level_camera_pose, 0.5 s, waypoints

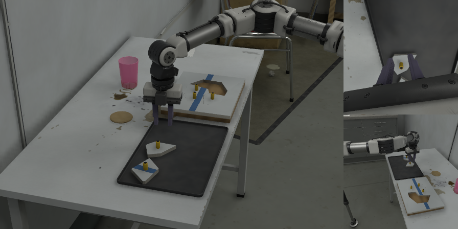R -29 867 1524, 0 100 0, 99 0 -16, 32. Base. Camera 1701, 0 48 87, 100 0 0
R493717631500600500599500484032 B500500500

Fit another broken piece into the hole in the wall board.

R489719620500600500599500489032
